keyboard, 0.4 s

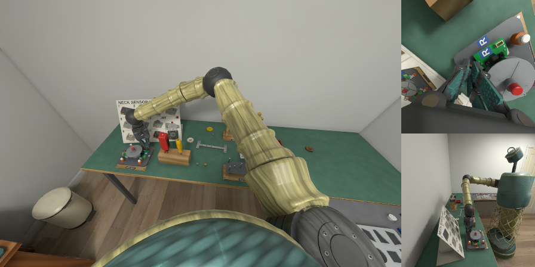R -357 668 583, 1 100 -1, -84 0 -54, 8. Base. Head -24 44. Camera 727, 0 69 72, 100 0 0

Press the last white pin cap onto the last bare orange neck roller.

> r2 z10
